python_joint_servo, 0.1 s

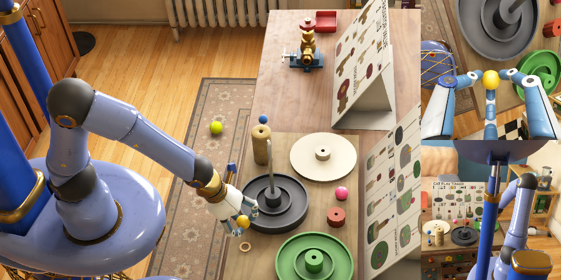R joints 26 19 38 134 -6 15 43, 425 98 98, 26 21 -94, 86 -49 13, 31, tips 0 -24 146, 21 12 146, -20 11 146. Torso joints 529. Base. Camera 796 -711 1311, -32 62 -71, 93 33 -13
arm.servo_j([0.452, 0.329, 0.655, 2.333, -0.106, 0.261, 0.750])
arm.gripper.move(0.031)
arm.move_thumb(0.000, -0.024, 0.146)
arm.move_index(0.021, 0.012, 0.146)
arm.move_middle(-0.020, 0.011, 0.146)
torso.move(0.529)
base.move(0.000, 0.000, 0.000)

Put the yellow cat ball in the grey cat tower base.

arm.servo_j([0.539, 0.325, 0.829, 2.266, -0.053, 0.414, 0.638])
arm.gripper.move(0.016)
arm.move_thumb(0.000, -0.018, 0.144)
arm.move_index(0.013, 0.006, 0.143)
arm.move_middle(-0.013, 0.007, 0.143)
